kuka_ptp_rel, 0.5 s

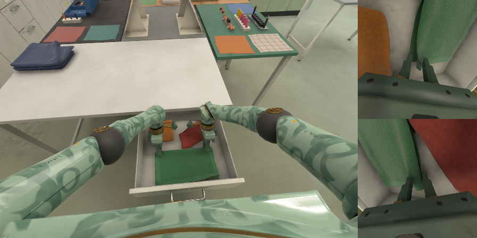R joints 59 12 -101 41 -112 88 -87, 404 -172 711, -44 0 -90, 90 0 -44, 26. L joints 55 -9 -86 16 108 -94 -37, 403 68 714, -44 1 -90, -90 2 44, 26. Torso joints 388. Base. Head -5 56. Camera 120 -6 1412, 56 -5 -83, -9 -100 0

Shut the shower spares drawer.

R: PTP_REL {A1 2.20, A2 1.08, A3 -0.07, A4 2.39, A5 -0.30, A6 1.03, A7 0.88}
R: GRIP(28.6)
L: PTP_REL {A1 1.74, A2 2.61, A3 -0.12, A4 5.57, A5 1.15, A6 -2.03, A7 3.61}
L: GRIP(28.8)
